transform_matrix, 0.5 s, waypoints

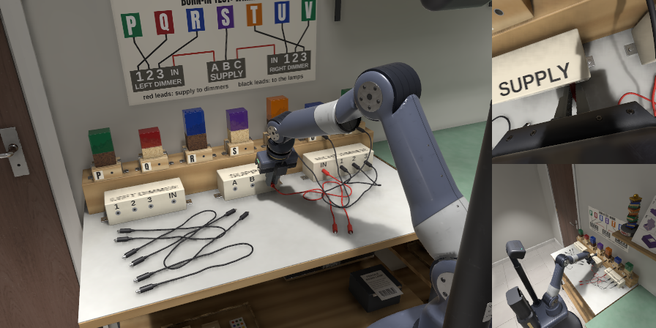R 655 144 49, 42 0 -91, -1 -100 0, 11. Base. Camera -345 546 621, 86 -28 -43, -33 -94 -5
matrix: 0.905 -0.007 0.425 0.655 -0.007 -1.000 0.000 0.144 0.425 -0.003 -0.905 0.049; gripper: 0.011
base: 0.000 0.000 0.000

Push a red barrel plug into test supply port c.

matrix: 0.906 -0.007 0.423 0.654 -0.007 -1.000 -0.001 0.143 0.423 -0.002 -0.906 0.050; gripper: 0.024
